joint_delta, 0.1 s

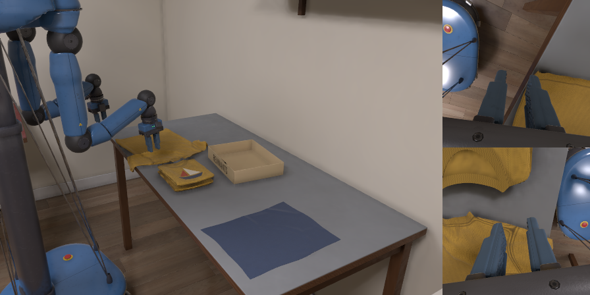R joints 2 -6 122 0 -111 -92, 399 -227 907, 9 -1 -100, -100 0 -9, 28. L joints 1 -8 124 0 -111 -91, 390 222 907, 9 0 -100, 100 -1 9, 26. Torso joints 725. Base. Camera -471 -1548 1553, 64 66 -38, 72 -69 1

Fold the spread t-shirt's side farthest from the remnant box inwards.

R503499500501500498500 L497499502499499503500 B522545448
